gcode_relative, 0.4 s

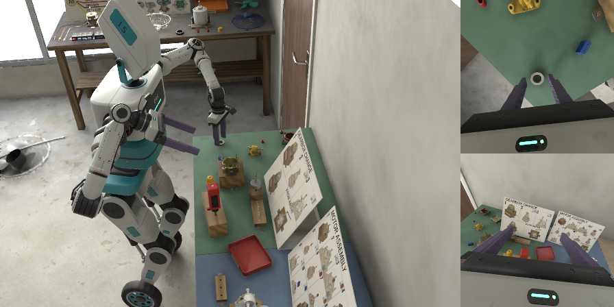R 374 -284 464, 82 24 -52, 34 -94 10, 128. L 327 286 27, 0 0 -100, -27 -96 0, 58. Base. Camera 777 -1526 1456, -17 76 -63, 98 18 -4

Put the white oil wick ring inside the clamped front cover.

T2 G91 G1 X-0.2 Y-0.1 Z-10.8 A0.0 B0.0 C0.0 S32.8
